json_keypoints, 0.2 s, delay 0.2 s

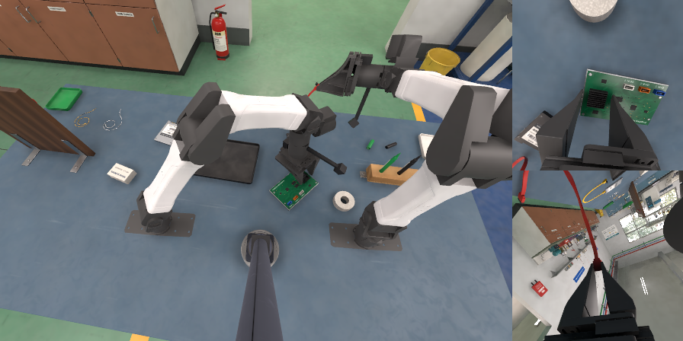R 435 -152 1055, 27 95 -14, -90 31 32, 13. L 231 -136 874, -9 -9 -99, -71 70 0, 48. Camera -94 4 1478, 49 3 -87, 7 -100 0
{"right": {"points": [402.0, -266.1, 1071.5, 449.7, -157.0, 1049.3, 420.0, -146.9, 1059.8]}, "left": {"points": [242.3, -124.5, 992.5, 207.3, -111.7, 873.5, 255.6, -159.4, 873.5]}}

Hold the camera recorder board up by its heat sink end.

{"right": {"points": [402.1, -266.0, 1071.6, 445.2, -155.4, 1050.9, 424.5, -148.3, 1058.2]}, "left": {"points": [242.3, -124.6, 990.7, 209.3, -113.8, 871.7, 253.6, -157.5, 871.8]}}
